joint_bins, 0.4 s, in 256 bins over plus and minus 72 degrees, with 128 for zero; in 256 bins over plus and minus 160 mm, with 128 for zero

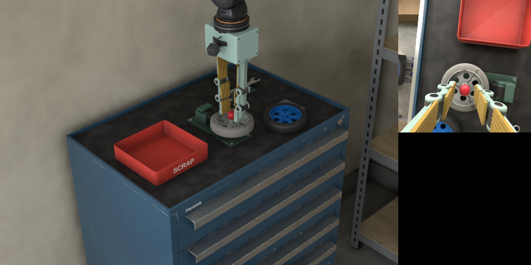R joints -10 44 81 0 56 -81, 912 150 91, 0 0 -100, 100 0 0, 44. Torso joints 152. Camera -209 1211 1001, 65 -54 -54, -66 -75 -3

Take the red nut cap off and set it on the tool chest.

128 128 128 128 128 128 6 128
